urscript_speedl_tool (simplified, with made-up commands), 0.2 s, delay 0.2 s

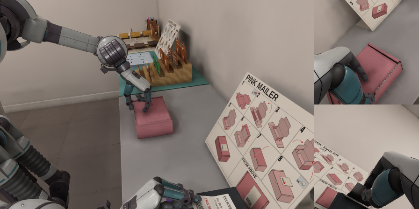R 42 465 410, 93 35 13, 35 -94 5, 0, tips 22 51 152, 26 64 155, 9 55 79. L -124 483 950, -15 99 3, -97 -15 19, 19, tips 21 -31 153, 22 -87 155, 8 -54 93. Base. Camera 571, -4 45 89, 100 9 0

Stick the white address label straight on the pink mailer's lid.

right: speedl(in_tool([0.032, 0.128, -0.062, 0.00, 0.00, 0.00]), a=5)
right: rq_move(255)
right: set_thumb([0.000, 0.000, 0.000])
right: set_index([0.000, 0.000, 0.000])
right: set_middle([0.000, 0.000, 0.000])
left: speedl(in_tool([0.000, 0.000, 0.000, 0.00, 0.00, 0.00]), a=5)
left: rq_move(228)
left: set_thumb([0.000, -0.005, 0.000])
left: set_index([0.001, 0.006, 0.000])
left: set_middle([0.000, 0.000, 0.000])
set_base([0.000, 0.000, 0.00])
